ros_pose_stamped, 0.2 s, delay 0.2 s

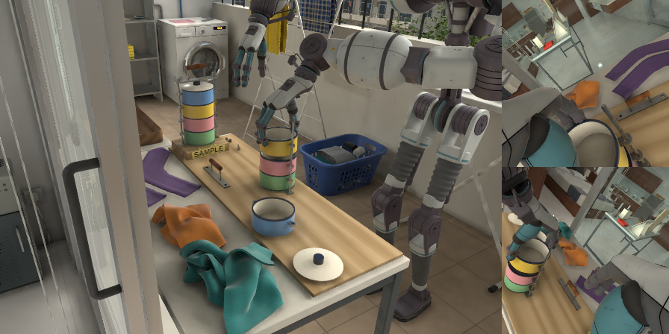R 669 -238 284, 0 1 -100, 87 50 1, 119, tips 21 -14 152, 34 130 153, 9 130 154. L 721 3 177, -1 0 -100, -99 -14 1, 102, tips 21 3 153, 33 -120 155, 9 -120 154. Base. Camera 1352 904 621, -46 -77 -45, -86 51 1
right_pose: {position: {x: 0.6694, y: -0.2377, z: 0.2835}, orientation: {x: 0.502, y: 0.865, z: 0.003, w: 0.000}}
right_gripper: {position: 0.1190}
right_thumb: {thumb_x: 0.0212, thumb_y: -0.0137, thumb_z: 0.1517}
right_index: {index_x: 0.0340, index_y: 0.1297, index_z: 0.1534}
right_middle: {middle_x: 0.0087, middle_y: 0.1301, middle_z: 0.1543}
left_pose: {position: {x: 0.7212, y: 0.0032, z: 0.1766}, orientation: {x: 0.755, y: -0.656, z: -0.002, w: 0.004}}
left_gripper: {position: 0.1022}
left_thumb: {thumb_x: 0.0212, thumb_y: 0.0026, thumb_z: 0.1532}
left_index: {index_x: 0.0334, index_y: -0.1197, index_z: 0.1547}
left_middle: {middle_x: 0.0090, middle_y: -0.1203, middle_z: 0.1544}
base: {forward: 0.0000, left: 0.0000, turn_left: 0.000}

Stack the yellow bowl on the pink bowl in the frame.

right_pose: {position: {x: 0.6692, y: -0.2379, z: 0.2833}, orientation: {x: 0.502, y: 0.865, z: 0.003, w: 0.000}}
right_thumb: {thumb_x: 0.0212, thumb_y: -0.0138, thumb_z: 0.1522}
right_index: {index_x: 0.0340, index_y: 0.1297, index_z: 0.1537}
right_middle: {middle_x: 0.0087, middle_y: 0.1303, middle_z: 0.1543}
left_pose: {position: {x: 0.7212, y: 0.0032, z: 0.1599}, orientation: {x: 0.755, y: -0.656, z: 0.000, w: 0.004}}
left_gripper: {position: 0.0872}
left_thumb: {thumb_x: 0.0214, thumb_y: -0.0201, thumb_z: 0.1543}
left_index: {index_x: 0.0316, index_y: -0.1076, index_z: 0.1563}
left_middle: {middle_x: 0.0098, middle_y: -0.1089, middle_z: 0.1545}
base: {forward: -0.0001, left: 0.0000, turn_left: 0.000}
